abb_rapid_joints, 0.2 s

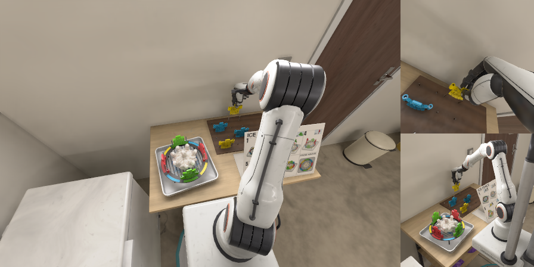R joints 25 29 96 36 25 -62, 724 -229 1002, 7 0 -100, 100 -7 7, 2, tips 21 54 176, 34 76 178, 8 78 178, -14 57 88, -30 57 79. Torso joints 573. Base. Camera 17 141 1635, 62 -12 -77, -18 -98 0
MoveAbsJ [25.3,28.8,95.8,35.5,25.0,-62.3], vmax, fine, tool0;
g_MoveTo 2.0;
Set_thumb [20.9,53.7,176.5];
Set_index [33.7,75.8,178.4];
Set_middle [8.5,78.2,177.8];
Set_ring [-13.8,57.4,87.5];
Set_little [-29.8,56.6,78.9];
Set_torso [573.2];
Set_base [0.0,0.0,0.0];

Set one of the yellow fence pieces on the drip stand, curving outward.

MoveAbsJ [22.0,24.0,99.9,22.4,21.1,-40.8], vmax, fine, tool0;
g_MoveTo 0.0;
Set_thumb [22.7,69.1,171.6];
Set_index [31.7,67.4,175.3];
Set_middle [8.0,71.8,175.0];
Set_ring [-13.8,58.4,83.6];
Set_little [-29.8,57.6,76.1];
